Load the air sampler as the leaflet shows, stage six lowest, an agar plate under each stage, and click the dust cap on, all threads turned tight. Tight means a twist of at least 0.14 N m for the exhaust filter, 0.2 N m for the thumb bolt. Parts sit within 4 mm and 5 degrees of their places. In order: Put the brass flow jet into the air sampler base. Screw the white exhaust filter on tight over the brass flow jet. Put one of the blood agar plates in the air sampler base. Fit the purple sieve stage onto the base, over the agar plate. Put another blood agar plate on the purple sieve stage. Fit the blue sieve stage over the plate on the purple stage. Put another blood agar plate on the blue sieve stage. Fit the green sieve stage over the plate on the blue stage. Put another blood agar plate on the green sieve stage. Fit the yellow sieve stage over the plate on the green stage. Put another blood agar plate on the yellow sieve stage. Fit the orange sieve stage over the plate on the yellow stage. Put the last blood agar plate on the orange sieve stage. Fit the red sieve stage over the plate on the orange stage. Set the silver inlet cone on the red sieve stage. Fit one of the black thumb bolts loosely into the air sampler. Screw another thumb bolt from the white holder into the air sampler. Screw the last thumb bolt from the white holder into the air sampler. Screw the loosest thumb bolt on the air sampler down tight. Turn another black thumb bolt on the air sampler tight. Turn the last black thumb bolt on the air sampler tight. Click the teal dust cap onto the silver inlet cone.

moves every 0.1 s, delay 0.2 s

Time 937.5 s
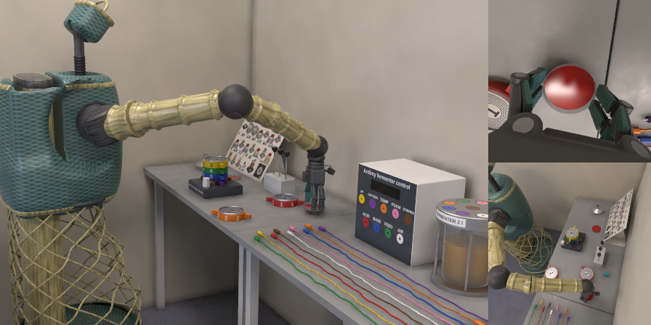C513 R573686858500600499514499401086e496574783

R460481530e495485501
R460482529e496484504
R460481531e496482507
R459481531e497483509
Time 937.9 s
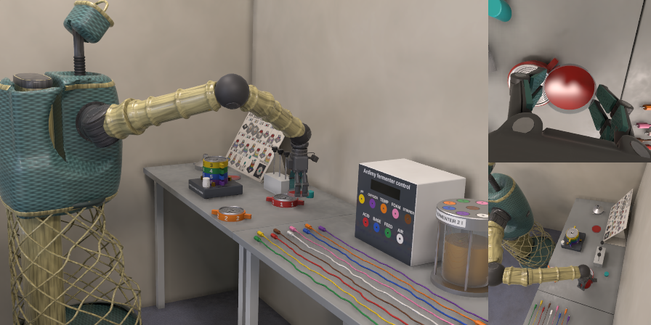C513 R558676870500600499514499401086e493566783

R459481531e497483510
R460482530e497483512
R460482530e497483514
R459481531e497483515
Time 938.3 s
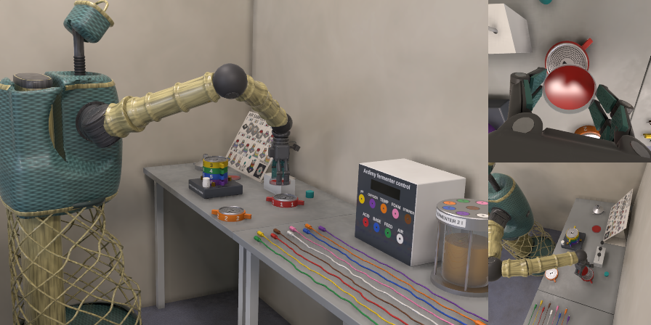C513 R540668884501600499514499401086e491558787

R459481531e497483517
R460482530e497483519
R460482530e497483520
R460482530e496482522
